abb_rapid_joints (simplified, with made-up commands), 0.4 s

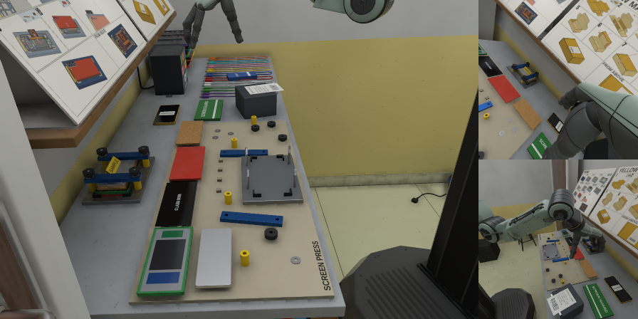R joints 50 34 83 27 -91 -43, 576 -422 259, 0 0 -100, 100 0 0, 115, tips 19 -13 148, 27 125 149, 5 126 150, -16 126 145. Torso joints 772. Base. Camera 814 654 504, -23 -84 -50, -96 28 -3
MoveAbsJ [49.8,33.7,83.1,27.3,-90.8,-43.0], v10, fine, tool0;
g_MoveTo 115.2;
Set_thumb [19.4,-12.8,147.5];
Set_index [27.3,125.1,149.1];
Set_middle [5.1,125.7,149.9];
Set_ring [-16.3,126.1,145.5];
Set_torso [771.5];
Set_base [0.0,0.0,0.0];

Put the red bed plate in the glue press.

MoveAbsJ [50.0,33.7,82.9,27.4,-90.7,-43.2], v150, fine, tool0;
Set_thumb [19.3,-12.8,147.6];
Set_base [0.0,0.0,3.6];
